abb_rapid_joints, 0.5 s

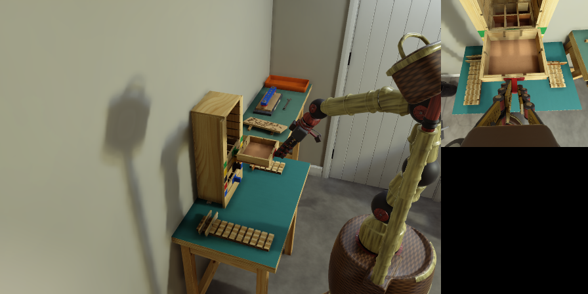R joints 10 -16 14 119 22 37 -41, 519 -20 308, 48 15 -87, 28 -96 -1, 13. Torso joints 74. Base. Camera -131 1192 1268, 53 -64 -56, -78 -62 -3
MoveAbsJ [9.8,-15.7,14.4,119.1,21.9,37.2,-40.9], vmax, fine, tool0;
g_MoveTo 13.4;
Set_torso [74.1];
Set_base [0.0,0.0,0.0];

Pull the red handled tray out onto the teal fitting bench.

MoveAbsJ [10.5,-11.6,19.7,125.3,34.7,23.7,-56.0], vmax, fine, tool0;
g_MoveTo 0.0;
Set_torso [71.1];
Set_base [-0.2,0.2,0.0];
